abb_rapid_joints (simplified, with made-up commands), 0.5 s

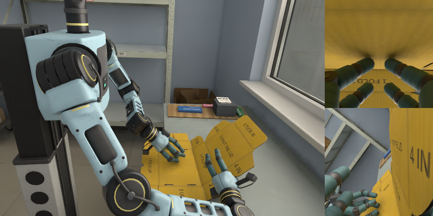R joints 22 25 -24 55 131 -81 31, 497 -128 875, 14 99 8, 62 -3 -79, 71, tips 18 -43 131, 19 44 131, -19 47 131, -19 -43 131. L joints 27 29 -87 116 -21 -81 -6, 391 22 809, 76 -9 -64, 12 99 0, 12, tips 18 14 131, 19 -13 130, -19 -15 131, -19 15 131. Torso joints 720. Base. Camera 208 -713 1331, 13 91 -38, 99 -13 3
T_ROB_R: MoveAbsJ [21.9,25.5,-23.9,54.6,131.4,-81.1,31.2], v10, fine, tool0;
T_ROB_R: g_MoveTo 71.4;
T_ROB_R: Set_thumb [18.2,-43.2,131.4];
T_ROB_R: Set_index [18.6,44.4,130.8];
T_ROB_R: Set_middle [-18.6,47.0,130.8];
T_ROB_R: Set_ring [-18.6,-42.7,131.1];
T_ROB_L: MoveAbsJ [27.1,29.0,-86.7,115.8,-21.2,-80.5,-5.7], v10, fine, tool0;
T_ROB_L: g_MoveTo 11.6;
T_ROB_L: Set_thumb [17.9,14.5,130.6];
T_ROB_L: Set_index [18.6,-13.3,129.9];
T_ROB_L: Set_middle [-18.6,-14.7,131.1];
T_ROB_L: Set_ring [-18.6,14.7,131.1];
Set_torso [719.6];
Set_base [0.0,0.0,0.0];

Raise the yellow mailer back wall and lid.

T_ROB_R: MoveAbsJ [13.6,29.8,-22.0,68.8,126.4,-88.4,-3.8], v150, fine, tool0;
T_ROB_R: g_MoveTo 67.0;
T_ROB_R: Set_thumb [18.6,-42.7,130.9];
T_ROB_R: Set_index [18.6,39.7,131.8];
T_ROB_R: Set_middle [-18.6,37.7,131.8];
T_ROB_R: Set_ring [-18.6,-42.8,131.0];
T_ROB_L: MoveAbsJ [27.1,28.8,-86.9,114.2,-21.3,-79.5,-5.2], v20, fine, tool0;
T_ROB_L: g_MoveTo 15.3;
T_ROB_L: Set_thumb [20.0,15.1,132.0];
T_ROB_L: Set_index [18.6,-16.6,133.2];
T_ROB_L: Set_middle [-18.6,-14.9,131.2];
T_ROB_L: Set_ring [-18.6,14.9,131.2];
Set_base [0.0,0.1,0.0];
